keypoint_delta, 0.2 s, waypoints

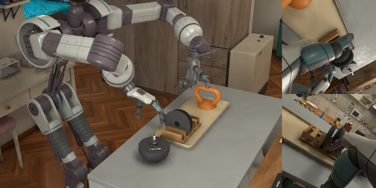R 16 947 1632, 17 98 -10, 82 -20 -53, 119, tips 21 -14 151, 34 130 154, 8 128 155. L 185 796 1707, -53 0 -85, 0 -100 0, 0, tips 123 -79 91, 30 -60 149, 7 -61 148. Base. Camera 1004, -1 45 89, 100 3 0

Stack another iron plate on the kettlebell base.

R510488494501500500501499500t500500500m501503499 L500500500t500500500i500500500 B500500500
